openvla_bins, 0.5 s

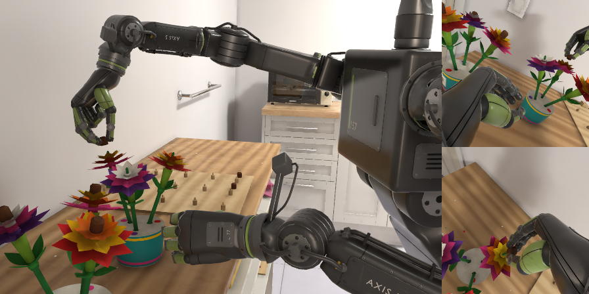R -239 -19 839, 30 95 3, -95 31 -5, 8, tips 15 34 124, 24 56 125, 6 58 125, -10 43 56, -22 42 51. L -56 131 691, -36 18 91, 93 10 35, 11, tips 15 -34 124, 21 -60 125, 4 -60 125, -12 -60 122, -28 -62 109. Base. Camera 419, 1 -97 -23

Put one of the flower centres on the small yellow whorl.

128 129 128 128 128 128 0 128 128 128 128 128 128 128 128 128 128 128 128 128 128 128 128 128 128 128 128 128 29 128 128 128 128 128 128 128 128 128 128 128 128 128 128 128 128 128 128
